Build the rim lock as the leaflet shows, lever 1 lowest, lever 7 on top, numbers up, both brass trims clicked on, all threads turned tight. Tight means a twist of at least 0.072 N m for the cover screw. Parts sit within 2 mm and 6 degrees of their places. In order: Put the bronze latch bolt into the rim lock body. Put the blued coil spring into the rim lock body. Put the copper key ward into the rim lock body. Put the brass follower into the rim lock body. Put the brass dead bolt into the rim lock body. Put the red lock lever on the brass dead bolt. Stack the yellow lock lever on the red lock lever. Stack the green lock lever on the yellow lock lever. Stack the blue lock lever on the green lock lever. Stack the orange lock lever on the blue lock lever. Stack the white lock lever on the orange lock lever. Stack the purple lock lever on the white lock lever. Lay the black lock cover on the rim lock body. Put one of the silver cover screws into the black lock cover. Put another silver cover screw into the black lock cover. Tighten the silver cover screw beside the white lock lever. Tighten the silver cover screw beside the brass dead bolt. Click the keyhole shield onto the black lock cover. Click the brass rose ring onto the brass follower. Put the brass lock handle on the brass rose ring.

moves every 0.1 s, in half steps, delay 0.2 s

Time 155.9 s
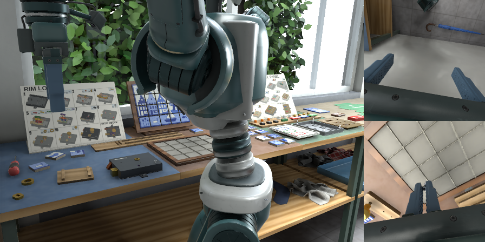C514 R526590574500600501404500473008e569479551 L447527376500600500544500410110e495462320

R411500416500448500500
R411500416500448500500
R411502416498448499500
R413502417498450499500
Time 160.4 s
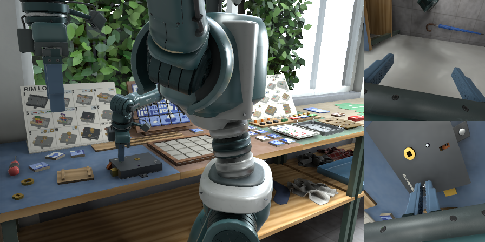C514 R448604503492597523527524407008e494543553 L447527376500600500544500410110e495462320

R500502500490500498500
R500504500493500497500
R502506501
R502506501
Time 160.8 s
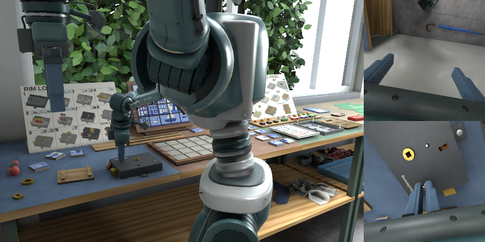C514 R448604503494599515528516405008e496542554 L447527376500600500544500410110e495462320

R500508500
hold
hold
hold
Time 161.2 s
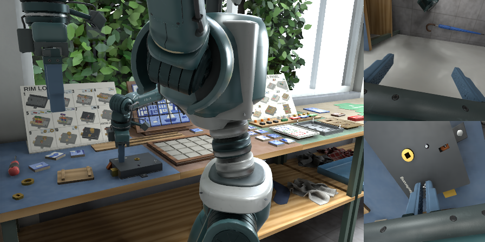C514 R448606503494599515527516405008e496543554 L447527376500600500544500410110e495462320

R500504500
R500508500
hold
hold
R500500500500500500510
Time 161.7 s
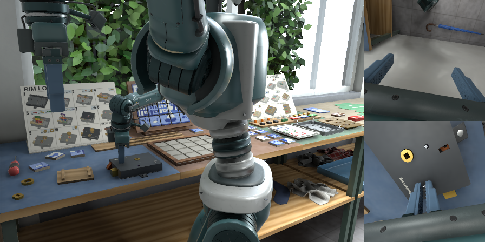C514 R448607503494599515528516405008e496543554 L447527376500600500544500410110e495462320

R500500500498498499506
R501502498491484496500
R499502497484470492484
R498500499482466491500
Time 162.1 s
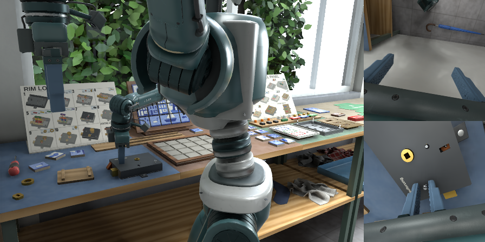C514 R448607503495599512533513406014e497542555 L447527376500600500544500410110e495462320

R499500497484472492500
R499500497489504495500
R499500497496544498500
R498500499500578500500
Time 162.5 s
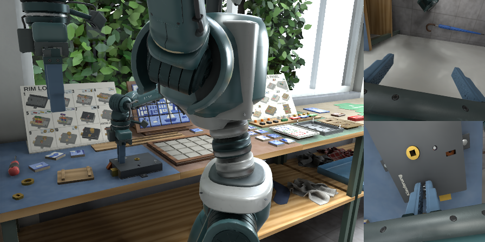C514 R448607503499600501548501412008e499540557 L447527376500600500544500410110e495462320

R498500499500598500500
R498500499499610502500
R500500500499610502500
R500502500500612500500
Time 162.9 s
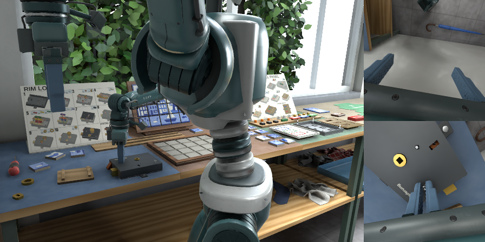C514 R448607503500600500480500402008e500544556 L447527376500600500544500410110e495462320

R500502500500610500500
R500502500502610501500
R500502500502610501500
R500502500499610502500e514526489
